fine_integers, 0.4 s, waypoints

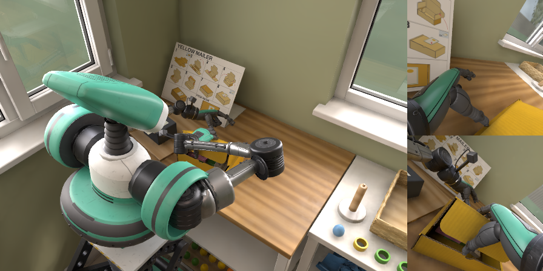R 451 45 917, 32 3 -95, 94 9 32, 92, tips 15 -4 125, 21 103 125, 4 103 125, -12 100 121, -28 98 106. L 625 63 878, -9 -85 -52, -99 11 -1, 96, tips 14 14 121, 24 -106 124, 6 -106 125, -10 -40 66, -21 -39 59. Base. Camera -333 -578 1886, 58 46 -67, 61 -79 -1
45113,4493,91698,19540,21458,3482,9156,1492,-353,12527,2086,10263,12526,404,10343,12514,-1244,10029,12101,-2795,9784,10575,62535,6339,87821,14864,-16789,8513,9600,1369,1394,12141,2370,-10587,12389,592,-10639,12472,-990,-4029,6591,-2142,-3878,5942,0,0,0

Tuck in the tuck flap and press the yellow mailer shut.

44264,4390,90793,20350,22376,1715,7486,1433,-83,12521,2166,9945,12615,403,10245,12538,-1238,9826,12238,-2826,9907,10514,62439,6286,87799,14848,-16759,8489,9600,1506,1796,11948,2374,-10590,12387,588,-10624,12473,-995,-4028,6532,-2126,-3884,5942,1,3,1
